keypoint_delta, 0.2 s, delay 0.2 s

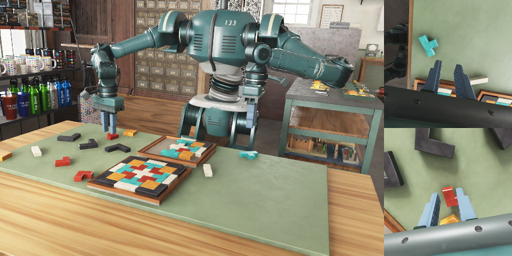R -279 352 1097, 2 100 -1, -83 2 56, 30. L 195 259 942, 1 100 -1, -37 0 -93, 24. Base. Camera 403, 2 29 96, 100 -5 0

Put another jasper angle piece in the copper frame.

R502517500488501509511500494 L500500500 B500500500
